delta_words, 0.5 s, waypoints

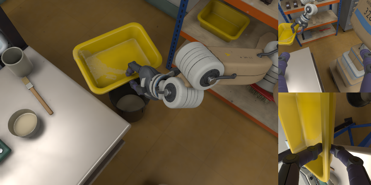R -17 638 333, -49 70 52, 29 70 -66, 0, tips 0 -8 145, 0 7 146. L -196 353 -78, 71 54 46, 54 2 -84, 126, tips 0 75 146, 0 -74 147. Camera 1516, 1 91 41, 100 -1 0

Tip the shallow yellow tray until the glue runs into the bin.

R left 60 up 5 near 101 tipnear 2 ccw 12 tipright 2t500522488i500471484 L right 1 up 1 near 1 tipaway 0
